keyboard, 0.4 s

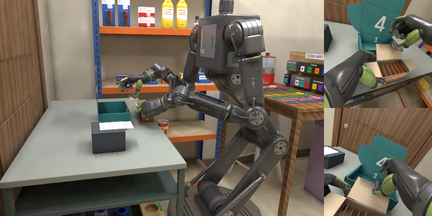R -158 255 1168, -36 83 -43, -83 -50 -25, 17, tips 17 27 105, 16 76 107, 6 43 74, -10 40 66, -22 39 59. L -61 326 1137, -19 62 76, 97 -2 25, 54, tips 14 -11 124, 24 -80 125, 7 -80 125, -10 -43 56, -22 -42 51. Base. Camera 372, 0 26 97, 100 -2 0

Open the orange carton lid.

R> a13 f20 s4 l1 z19 thumb 0 -7 0 L> x15 index 1 -2 1 middle 0 -1 0
